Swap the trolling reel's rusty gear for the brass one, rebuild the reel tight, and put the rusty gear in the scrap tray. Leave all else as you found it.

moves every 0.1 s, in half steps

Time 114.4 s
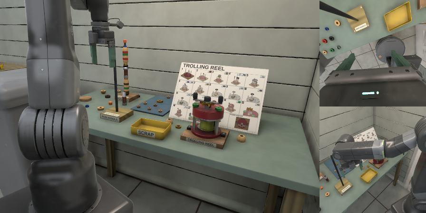C519 R444534471500600500574500433110e441448383

R500502500500500500460
R506502498500506500460
R515502497500516500460
R533504495500532500500
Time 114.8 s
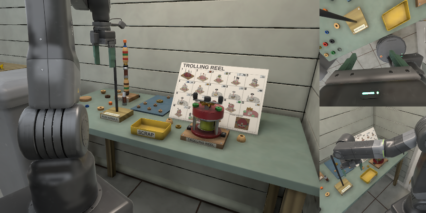C519 R446534471500600500568500427089e442448383

R550508493500552500460
R570510489500572500460
R585510486502590499474
R594512485502600499500
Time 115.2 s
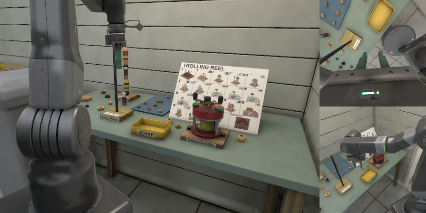C519 R462536468500600500516500401034e445447382

R598512484500604500500
R599512486500604500500
R599512486500604500500
R599512486499604498500
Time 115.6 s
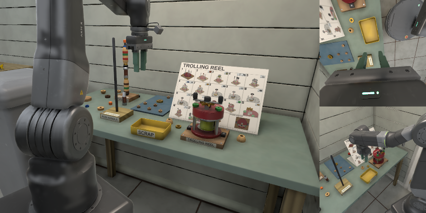C519 R484538465499600500441500419034e450448384

R599512486499604498500
R596512486499604498500
R596512486502604499500
R588512487502592499500
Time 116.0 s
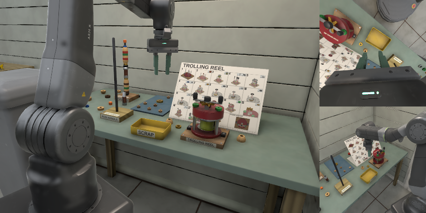C519 R505541462499600501401500484034e457450389

R571510488499578498500
R552506491499558498500
R533504495500536500500
R518504498500518500500
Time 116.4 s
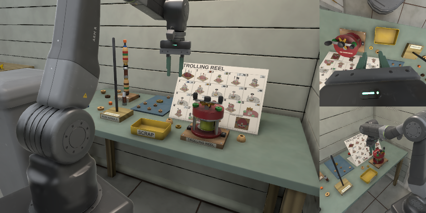C519 R515542461499600500402499521034e462451392

hold
hold
R499500498
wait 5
R499502498
hold
R499502498
hold
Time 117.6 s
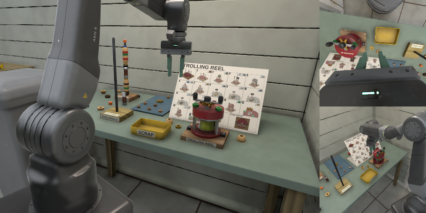C519 R515542461500600500402500522034e462452392

hold
R509502496
R522502490
R545502481
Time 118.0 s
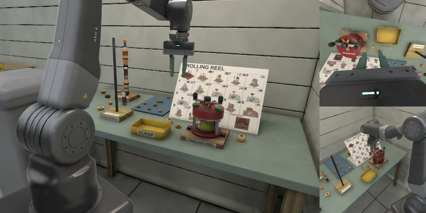C519 R519542459500600500402500522034e463452392

R565502475
R581502470
R587502465
R586500466
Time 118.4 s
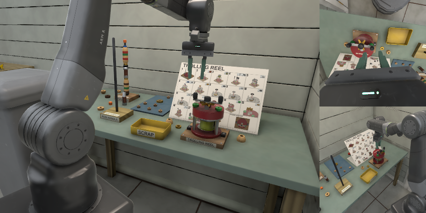C519 R537542453499600500402499522034e471454394

R573502472499502498500
R551502480
R530502487
R513500494
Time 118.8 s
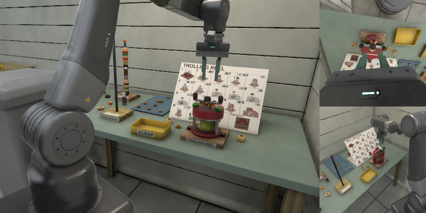C519 R547542449500600500403500523034e477456395

hold
hold
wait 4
R498512501500506500500
R498524501502514499500
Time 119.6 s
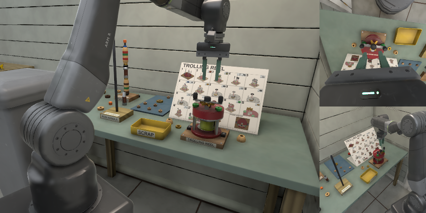C519 R547543449500600500403500525034e477456395

R497542502502524499500
R497554502500532500500
R497550502500528500500
R498536501500520500500
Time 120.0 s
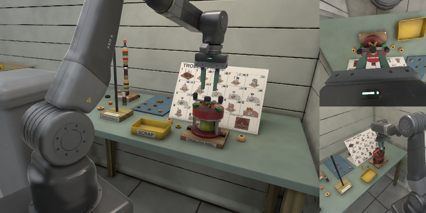C519 R546553450500600500410500543034e479458397

R499536498500510500500
R500540500
R500534500
R499524498
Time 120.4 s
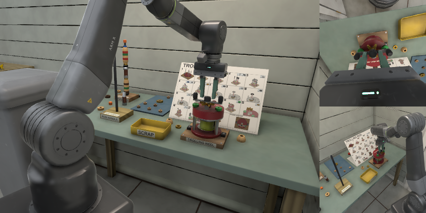C519 R546560450500600500412500547034e481459400

R499512498
hold
hold
R500502500500500500466
hold
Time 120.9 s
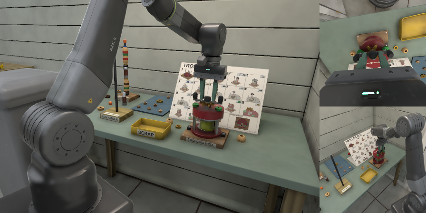C519 R546561450500600500412500547034e481460400

hold
hold
R499500498
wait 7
R499500498500450500500
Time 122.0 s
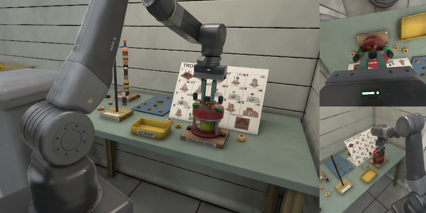C519 R546562450500600500410500543024e481460400

R499500498500400500500
R499500498500382500500
R499500498500382500500
R499500498500380500500
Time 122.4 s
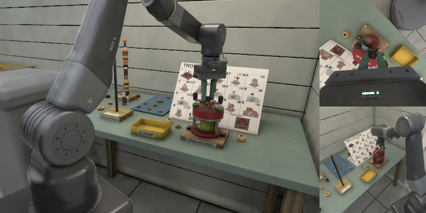C519 R546562450500600500409500458024e481460400

R499500498500380500500
R501500497500382500500
R501500497500382500500
R501500497500380500500
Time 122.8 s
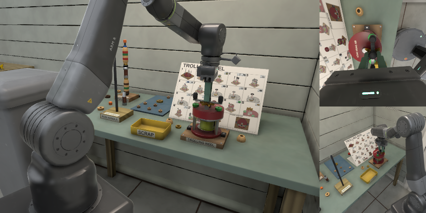C519 R546561450500600500476500403024e481460400

R502500499500380500500
R500500500500380500500
R500500500500380500500
R500500500499382498500
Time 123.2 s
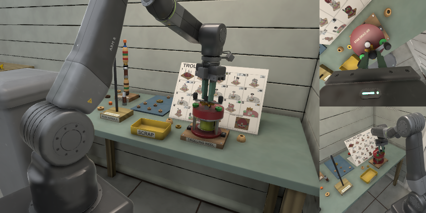C519 R546561450500600500561500421024e481460400

R500500500499382498500
R500498500499380498500
R500498500499380498500
R500498500499380498500
